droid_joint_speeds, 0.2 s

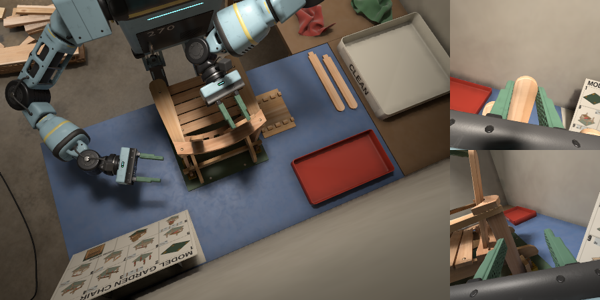R joints 43 58 -35 102 -35 36 -86, 518 -218 176, 44 89 -8, 89 -45 -3, 60. L joints 146 11 -115 121 -135 94 120, 526 44 370, 95 15 -27, 14 -99 -5, 35. Torso joints 451. Base. Camera 782 -126 1112, -25 13 -96, 38 93 3

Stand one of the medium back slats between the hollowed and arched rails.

[0.00, 0.00, 0.00, 0.00, 0.00, 0.00, 0.00, 0.45, -0.03, -0.02, -0.02, 0.04, -0.03, 0.04, 0.05, 0.99, 0.000, 0.000, 0.000, 0.00]
